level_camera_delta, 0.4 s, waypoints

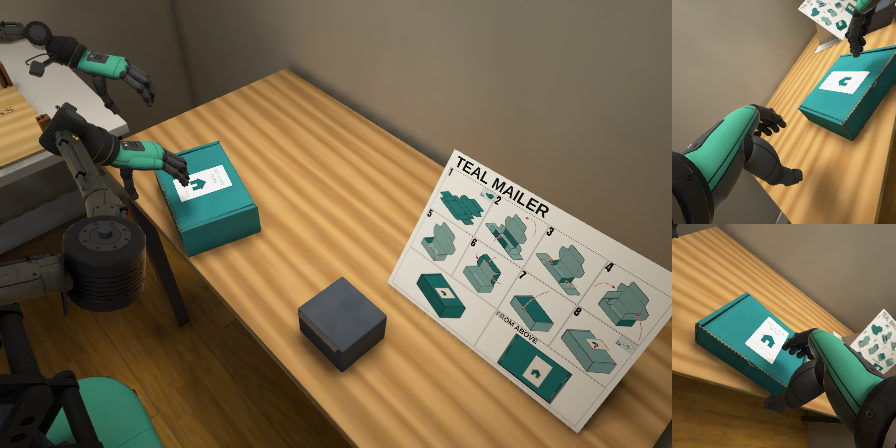R -361 705 775, 5 100 5, 84 -7 54, 81, tips 15 -1 124, 21 94 126, 4 95 126, -13 95 122, -28 96 106. L -472 680 1021, 27 96 0, -96 27 -1, 73, tips 15 -3 124, 21 -91 125, 4 -91 125, -12 -91 121, -27 -92 108. Base. Camera 848, 0 73 69, 100 0 0

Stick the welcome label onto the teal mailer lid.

R542476415509475489499t500500500i500500500m500500500r500500500l500500500 L500500500500500500500t500500500i500500500m500500500r500501500l500500501 B500500500
